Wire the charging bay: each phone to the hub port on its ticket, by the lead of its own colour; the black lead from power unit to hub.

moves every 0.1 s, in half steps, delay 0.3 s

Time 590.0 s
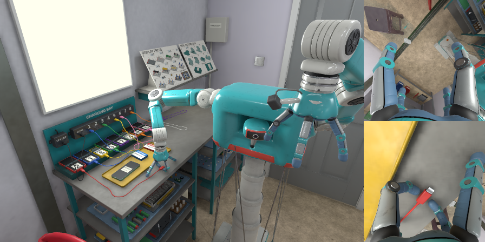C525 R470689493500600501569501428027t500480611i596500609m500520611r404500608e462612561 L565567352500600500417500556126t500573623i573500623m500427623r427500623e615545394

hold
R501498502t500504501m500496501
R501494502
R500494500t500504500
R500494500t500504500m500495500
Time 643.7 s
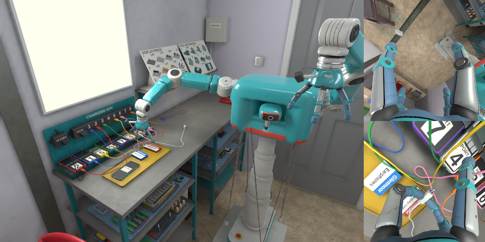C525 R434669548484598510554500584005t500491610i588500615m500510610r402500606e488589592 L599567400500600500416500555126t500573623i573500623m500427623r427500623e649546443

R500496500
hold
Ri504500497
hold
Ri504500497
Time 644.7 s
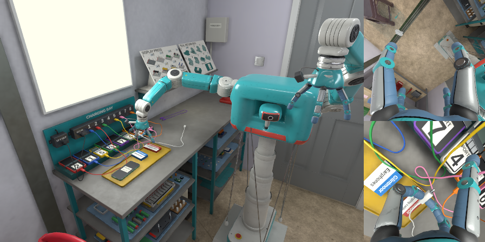C525 R434669548484598510554500584005t500491610i592500612m500510610r402500606e488589592 L599567400500600500416500555126t500573623i573500623m500427623r427500623e649546443

hold
hold
hold
hold
hold
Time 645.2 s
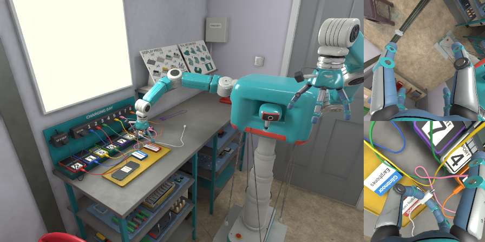C525 R434669548484598510554500584005t500491610i597500608m500510610r402500606e488589592 L599567400500600500416500555126t500573623i573500623m500427623r427500623e649546443

hold
R491498511499502498500
R480500520
R472504526500504497500
R469506529500504497500
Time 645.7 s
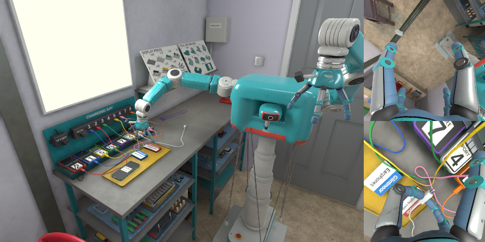C525 R434669548484598510554500584005t500491610i597500607m500510610r402500606e488589592 L599567400500600500416500555126t500573623i573500623m500427623r427500623e649546443

R474512522499504498500
R483520514499502498500
R492526509
R497526505
R500524503
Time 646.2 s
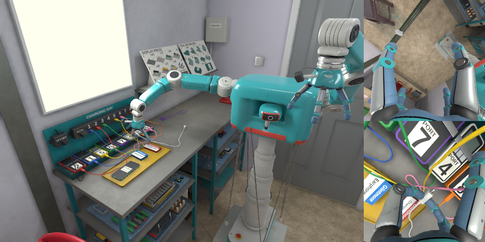C525 R427671554487599510557500582005t500491610i597500607m500510610r402500606e487592590 L599567400500600500416500555126t500573623i573500623m500427623r427500623e649546443

R500520503
R501516502
R501512502
hold
hold
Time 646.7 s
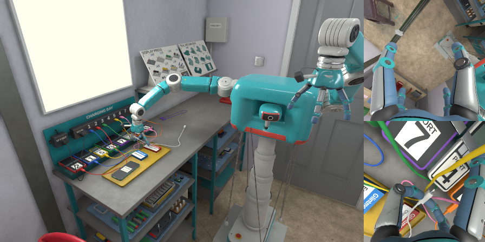C525 R426679555487599509557499582005t500491610i597500607m500510610r402500606e487596588 L599567400500600500416500555126t500573623i573500623m500427623r427500623e649546443

hold
hold
hold
R497498503498500501500
R494498505
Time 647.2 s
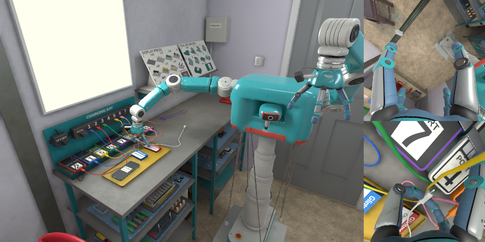C525 R426681555487599509557499582005t500491610i597500607m500510610r402500606e486597588 L599567400500600500416500555126t500573623i573500623m500427623r427500623e649546443

R492496507
R492494507
R494492505501500502500
R495492504503500503500
hold
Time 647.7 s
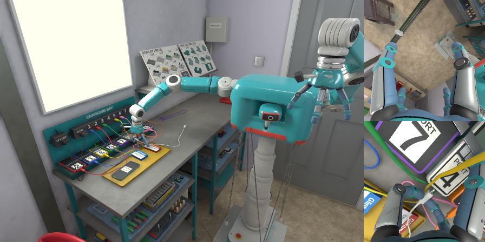C525 R425681556487599509557500582005t500491610i597500607m500510610r402500606e486597588 L599567400500600500416500555126t500573623i573500623m500427623r427500623e649546443

R497494505
hold
hold
hold
Rt500508494i498500502m500486490r504500504
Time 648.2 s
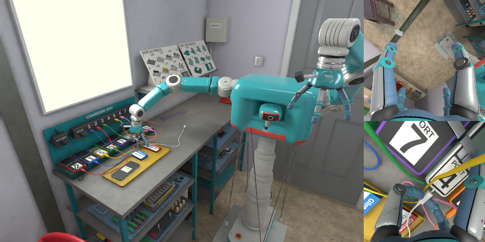C525 R424680556486599510557500582005t500491610i597500607m500510610r402500606e486597587 L599567400500600500416500555126t500573623i573500623m500427623r427500623e649546443

Rt500517485i496500504m500475475r505500504
Rt500523475i495500504m500469460r505500504
Ri495500504r505500504
Ri495500504r505500504
Ri495500504m500468459r505500504 L503496503
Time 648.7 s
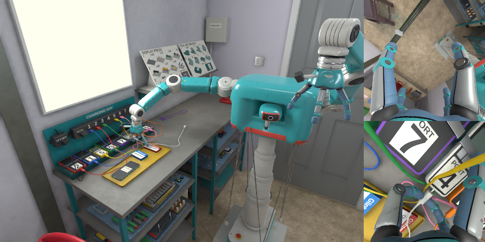C525 R424680556486599510557500582005t500491610i596500609m500510610r404500609e486597587 L599568400500600500416500555126t500573623i573500623m500427623r427500623e649546443

R495494507i495500504r505500504
R492494509500500503500t500523474i494500504r506500504
R489494512
R486492515i494500504m500468458r506500504
R483494517503502503500
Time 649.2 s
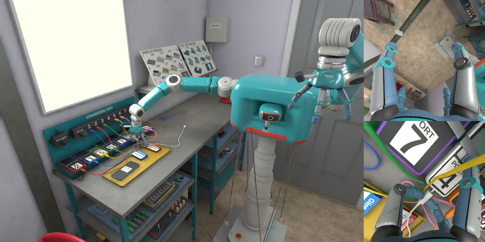C525 R424680556486599510557500582005t500492610i589500614m500510611r411500615e486597587 L599567400500600500416500555126t500573623i573500623m500427623r427500623e649546442

R482494518i494500504r506500503
R483494517
R482494518i494500503m500468457r505500503
R480496520501500504500r506500503
R479496521
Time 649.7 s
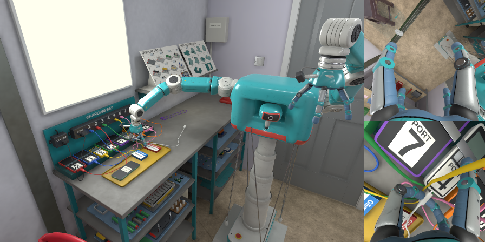C525 R423679557485598510557500582004t500493610i586500617m500510611r415500617e486598587 L600567400500600500416500555126t500573623i573500623m500427623r427500623e649546442

hold
Rt500523473i494500503
hold
hold
R480494520
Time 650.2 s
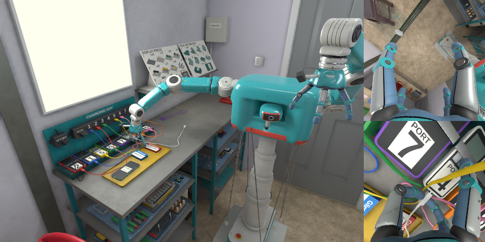C525 R423679557484598510557500582004t500493611i584500617m500510611r416500617e486598587 L600568400500600500416499555126t500573623i573500623m500427623r427500623e649546443

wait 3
R486496517
R489498515
R490498513501500502500
R493500514
R490500513
R489500515
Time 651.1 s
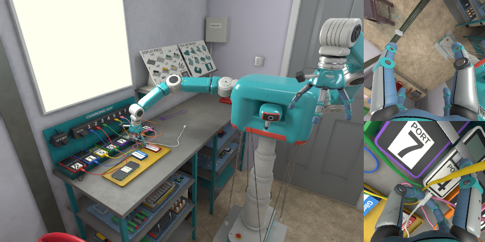C525 R423679557484598510557501582004t500493611i584500617m500510611r416500617e486597587 L600567400500600500416500555126t500573623i573500623m500427623r427500623e649546443

R487500516
R486500517
R484500519
R483498520
hold
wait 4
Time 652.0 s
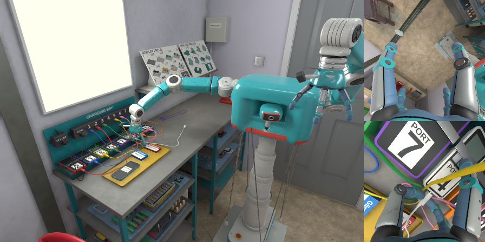C525 R423679557484598510557501582004t500493611i584500617m500510611r416500617e486598587 L600568400500600500416499555126t500573623i573500623m500427623r427500623e649546442

hold
R487500519
R492502515
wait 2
R490502516
R487502519
R483502520
R481502521
R480502523
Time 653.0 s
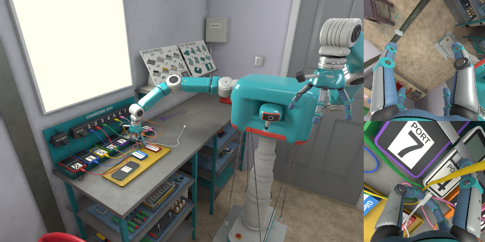C525 R423679557484598510557501582004t500493611i584500617m500510611r416500617e486598587 L600568400500600500416500555126t500573623i573500623m500427623r427500623e649546443

R478502524
hold
hold
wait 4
R484504521
R490504519
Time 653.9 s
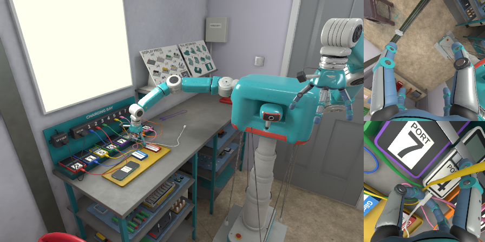C525 R422679557484598510557501582004t500493611i583500617m500510611r416500617e486598587 L600568400500600500416499555126t500573623i573500623m500427623r427500623e649546442

R492504518
R492506518
R489506520
R484506521
R480506525
R477506528
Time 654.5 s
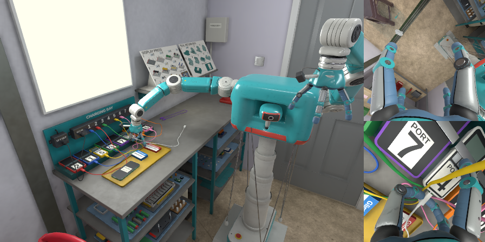C525 R423680557484598510557501582004t500493611i583500617m500510611r416500617e486598587 L600568400500600500416500555126t500573623i573500623m500427623r427500623e649546442

R475506529
hold
R475506529m500467456r506500503
hold
hold
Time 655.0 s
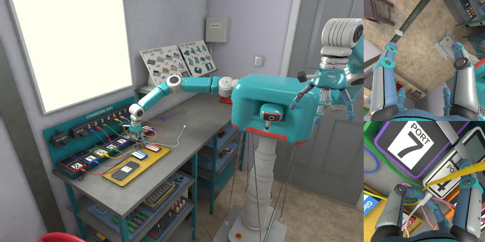C525 R422679557483598510557501582004t500493611i583500618m500510611r415500617e486598587 L601568400499600501416499555126t500573623i573500623m500427623r427500623e649546442

R480504525i496500502r505500503
R483504523
R486502517
R492502512
R497500508
R500498503
R504498499
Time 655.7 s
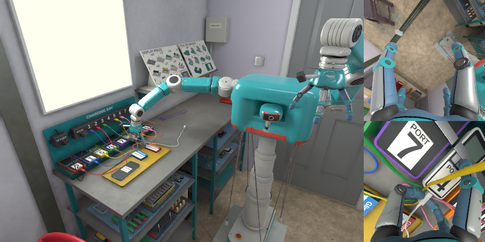C525 R422680557483598511557501582004t500493611i582500618m500510612r415500616e486598587 L600568400500600500416499555126t500573623i573500623m500427623r427500623e649546442

R507498496498500501500
L501498502
hold
R505498496i497500502m500467455r505500503
hold
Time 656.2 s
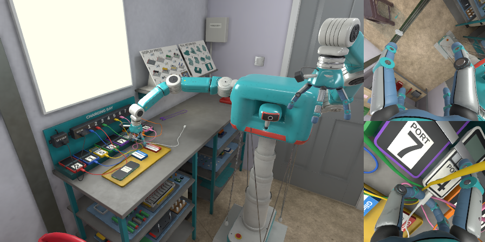C525 R423679557483598510557501582004t500493611i583500617m500510612r415500617e486597588 L599567400500600500416500555126t500573623i573500623m500427623r427500623e649546443

hold
R510500494499500498500
R516502491499500496500
R519504489499500496500i495500503r506500503
R522506486499500496500e499496490
R516506491500500497500t500523473i494500503r505500503e498498494
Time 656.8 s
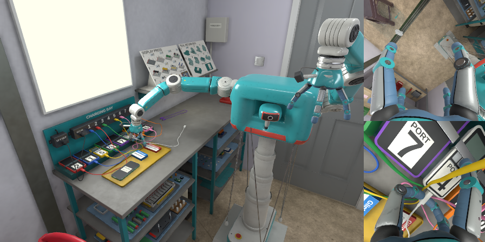C525 R423680557484598509557501582004t500493611i584500617m500510612r417500618e486597588 L599567400500600500416500555126t500573623i573500623m500427623r427500623e649546442

R507506499e497504497
hold
Ri495500503m500467456r503500502
hold
hold
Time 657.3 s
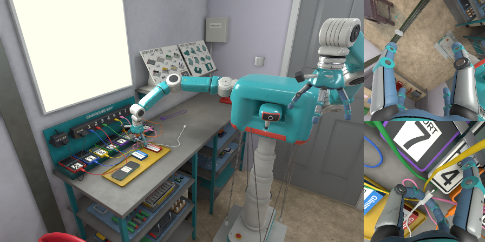C525 R425680555487599509557501582003t500493610i587500615m500510611r421500620e486596588 L599567400500600500416500555126t500573623i573500623m500427623r427500623e649545442

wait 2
Ri509500493r488500493
Ri511500491r480500486
Ri513500490r478500482
R501502502500500500500i506500495r484500486
Ri501500499r493500493
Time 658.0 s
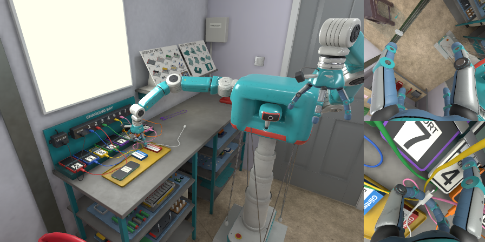C525 R426680555487599509557501582003t500493610i588500614m500510611r420500620e486596588 L599568400500600500416500555126t500573623i573500623m500427623r427500623e649546442

R501496502i497500502r498500498
Rr502500502
Rr503500503
hold
hold
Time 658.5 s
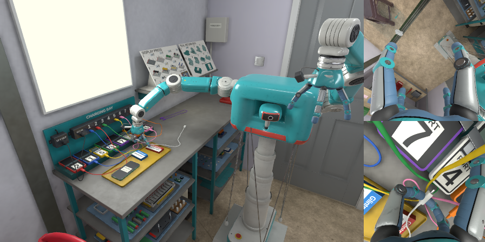C525 R426681555487599509557500582003t500493610i595500609m500510611r400500605e486597588 L599567400500600500416500555126t500573623i573500623m500427623r427500623e649546442

R498494501500498500500
R494490502500496500500
R493492504
R492496507501498502500
R494498508
R492498507503500503500
hold
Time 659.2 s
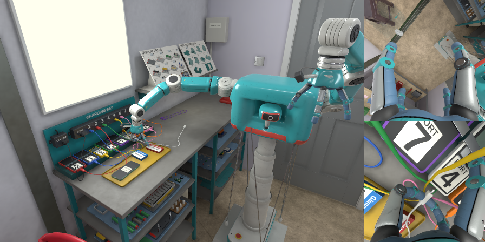C525 R425680555487599509556500583003t500493610i594500609m500510611r402500607e486596587 L599568400500600500416500555126t500573623i573500623m500427623r427500623e649546442

R497496505
hold
hold
Rt500517483i502500500m500469465r503500502
Rt500513489i500500501m500476480r505500504
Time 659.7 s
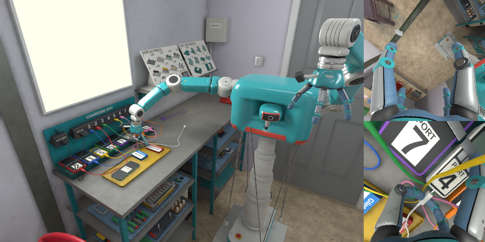C525 R424680556486598510555500583003t500493610i594500609m500510611r402500607e486597587 L599568400500600500416500555126t500573623i573500623m500427623r427500623e649546442

Rt500521478i497500503m500469463r505500504
Rt500523473i495500504m500467455r505500504
Ri495500504r505500504
Ri495500504r505500504
R494496505i495500504m500467456r505500504
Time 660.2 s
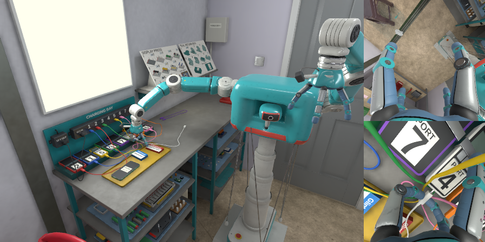C525 R424680556486598510555500583004t500493611i594500610m500510612r406500610e486597587 L599568400500600500416500555126t500573623i573500623m500427623r427500623e649546442

R492494507i494500504r506500504
R491494511500500503500
R486494512t500523474i494500504r506500503
R483494514i494500503r506500503
R483494514
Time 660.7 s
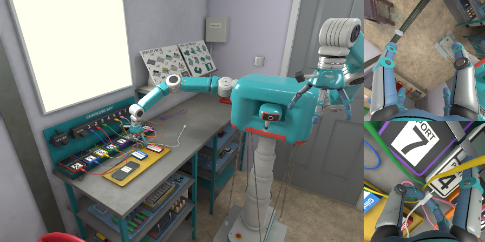C525 R424680556486598510555500583003t500493610i588500615m500510611r414500616e486597587 L600568400500600500416500555126t500573623i573500623m500427623r427500623e649546442

R482494516503500503500i494500503r503500502
R480494517
R479494518m500467455r503500502
R479494518500502503500
Rt500523473r504500502
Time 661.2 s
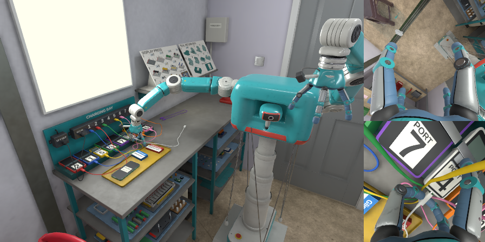C525 R422680557484598511555499583003t500493610i584500617m500510612r420500619e486597586 L600568400500600500416500555126t500573623i573500623m500427623r427500623e649546442

hold
hold
R485494516t500521477i499500501m500468460r499500500
R489494512t500510489i502500499m500480480r493500497
R494496508t500494498i507500496m500500496r486500492
R497496503500500500500t500488500i511500493m500509499r489500493
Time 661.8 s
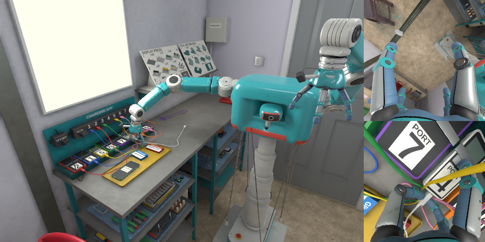C525 R422680557483598512555500583003t500493611i582500618m500510612r423500621e486597586 L600568400500600500416500555126t500573623i573500623m500427623r427500623e649546442

R500494500t500487502i512500492m500510500r490500493
R505492496t500491502i510500492m500510501r492500494
R510482497t500498501i505500496m500505501r494500495
R515472495497500497500m500501500
R525462489496502495500m500499500r498500498
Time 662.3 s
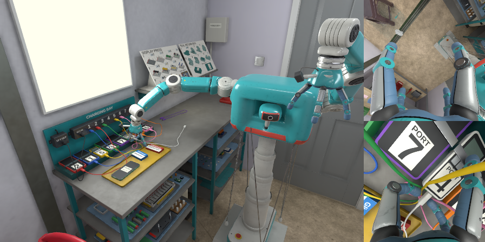C525 R422679557482598512555500583023t500481611i593500611m500518611r409500613e486597587 L599568400500600500416500555126t500573623i573500623m500427623r427500623e649546442

R541458480495504494500
R557458475493508492500m500499500
R572462473494514490500r497500497
R584468475494522490500
R591474483493530492500
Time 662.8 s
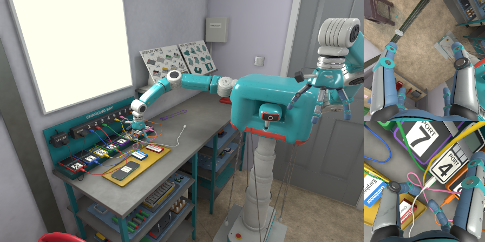C525 R429671553486599509557500582026t500481611i597500608m500520611r406500610e487591591 L599568400500600500416500555126t500573623i573500623m500427623r427500623e649546442

R598480503492542494500r498500498
R602484526493554495500
R606486543496560495500
R609488554496566495500
R609488556495568497500
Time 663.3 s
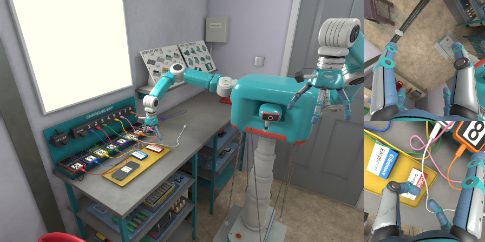C525 R454664550495600505579501562025t500481611i596500608m500519611r406500610e492582601 L599568400500600500416500555126t500573623i573500623m500427623r427500623e649546442

R608488558496568498500
R601492553496564498500e560464554
R594498548496558498500e558472545
R570504535496544498500
R546508526499530498500
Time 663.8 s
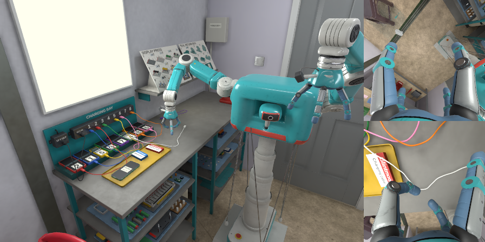C525 R483661564499600502600501504025t500481611i596500608m500519611r406500611e506570618 L599568400500600500416500555126t500573623i573500623m500427623r427500623e649546442

R522506513500514500500
R508502503500504500500
hold
hold
R500496503
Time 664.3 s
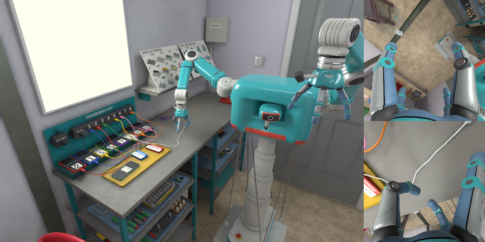C525 R497663571500600500597500475025t500481611i596500608m500519611r406500611e516565625 L599568400500600500416500555126t500573623i573500623m500427623r427500623e649546443

B492500500
B478500500
B464500501
R506496510 B453499503
L504494507 B446499502
B445499501
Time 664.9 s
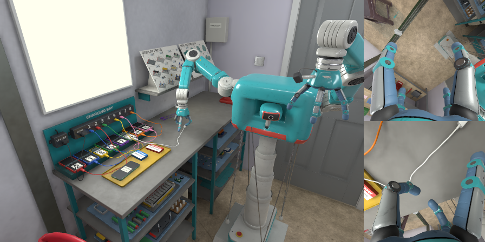C525 R501663577500600500597500474025t500481611i596500608m500519611r406500611e519565630 L601568405500600501417500555126t500573623i573500623m500427623r427500623e651546446

B449499500
B456499500
B467499499
B482499499
hold
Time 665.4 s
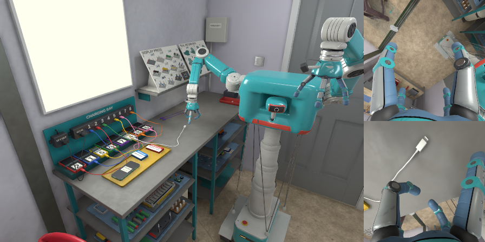C525 R517663602500600500597500474025t500481611i596500608m500519611r406500611e535565653 L617567430500600500417500556126t500573623i573500623m500427623r427500623e666546469

hold
hold
hold
hold
hold
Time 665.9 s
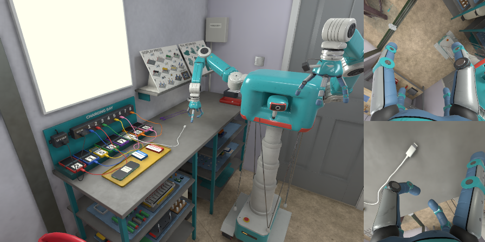C525 R520663606500600500597500474025t500481611i596500608m500519611r406500611e540565661 L620568434500600501417500555126t500573623i573500623m500427623r427500623e671546477

hold
hold
hold
R483510514 B500500500
R463524524
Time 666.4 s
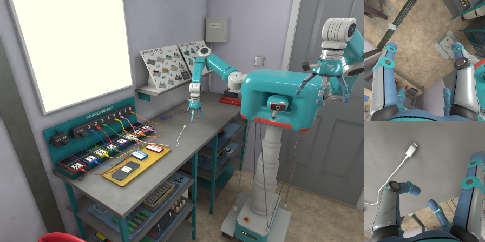C525 R520663607500600500597500474025t500481611i596500608m500519611r406500611e540565661 L621568434500600500417500555126t500573623i573500623m500427623r427500623e671546477

R442538537
R430544544
R437538541500498500500
R455528531
R476514518
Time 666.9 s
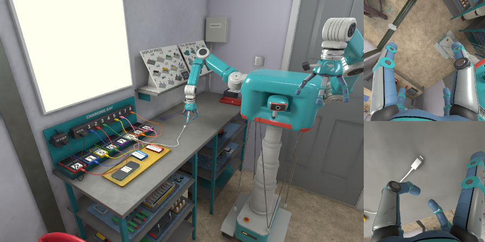C525 R510669613500600500597500474025t500481611i596500608m500519611r406500611e537566659 L621568435500600500417500555126t500573623i573500623m500427623r427500623e671546477

hold
hold
hold
R500498500
hold
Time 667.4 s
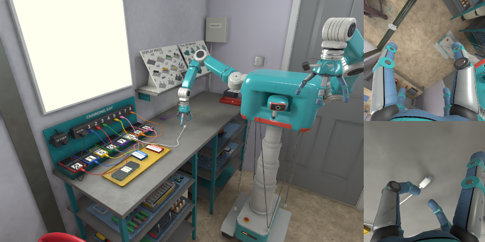C525 R502675618500600500597500475025t500481611i596500608m500519611r406500611e533569657 L621567435500600500417500555126t500573623i573500623m500427623r427500623e671546477

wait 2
R501516502500490500500t500499500m500501500
R503536503500480500500
R503546503500476500500t500499500
R500546503500478500500
R500538503498488501500
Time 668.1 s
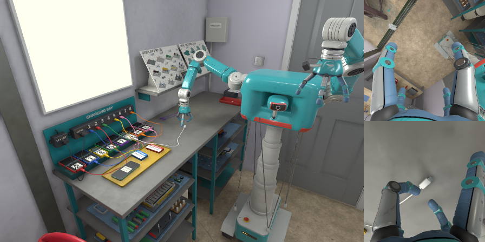C525 R502678618500600500598500480026t500480611i596500608m500520611r406500611e532569656 L621567435500600500417500555126t500573623i573500623m500427623r427500623e671546477

R501526502498496501500
R501516502
R500510500
hold
hold
